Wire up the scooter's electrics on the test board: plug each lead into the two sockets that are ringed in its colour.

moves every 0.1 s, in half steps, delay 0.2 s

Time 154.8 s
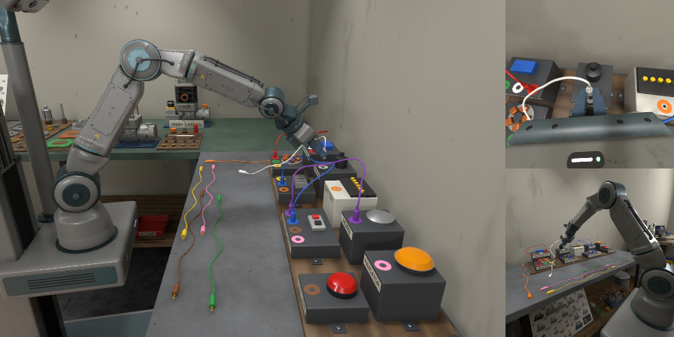C522 R554591500568571517524500403010e431520484

R500518500
R500516500
R500516500
R500516500
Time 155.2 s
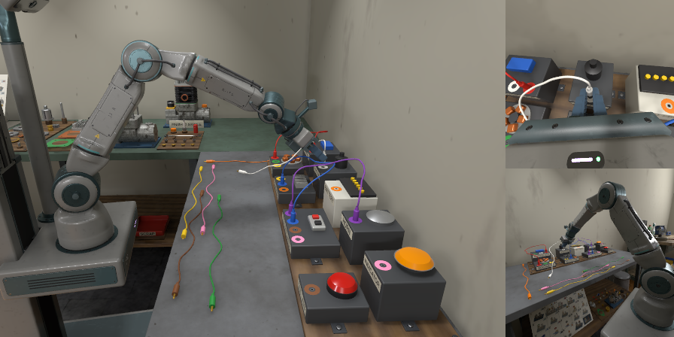C522 R554595500569570517524500403010e432521484

R500518500
R500524500
R500526500
R500530500
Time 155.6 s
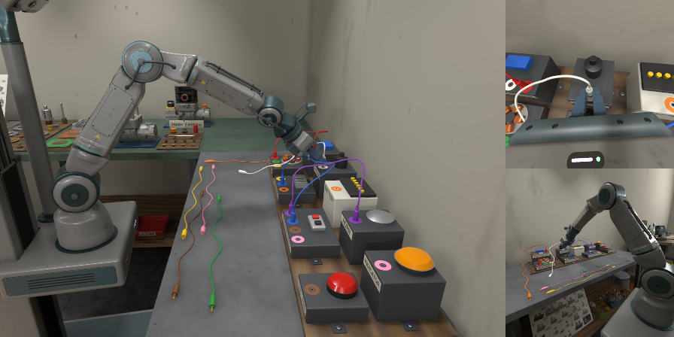C522 R554597500570570517524500403010e433521483

R500534500
R500530500
R500526500
R500514500
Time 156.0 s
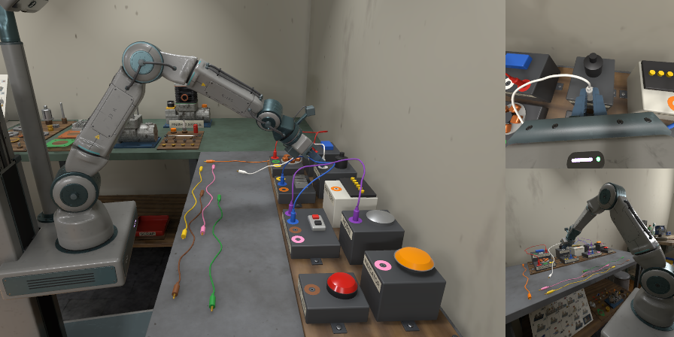C522 R554598500571569517524500403010e433521482

R500500500
R500498500
hold
hold
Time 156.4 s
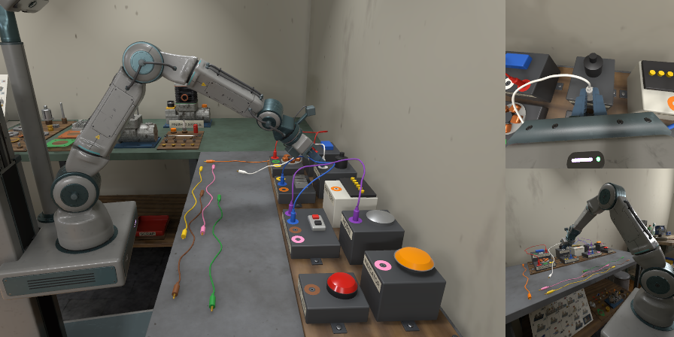C522 R554598500569570517524500403010e433522483

R500498500500500500510
hold
hold
hold
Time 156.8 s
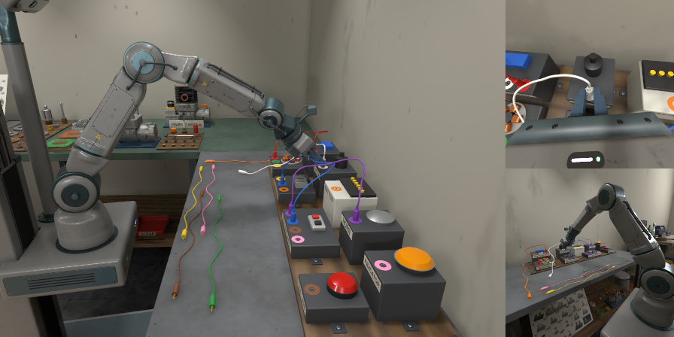C522 R554598500569571517524500403020e433522483

R494494499
R484482496
R465468491
R441454486
R420442481499502504500
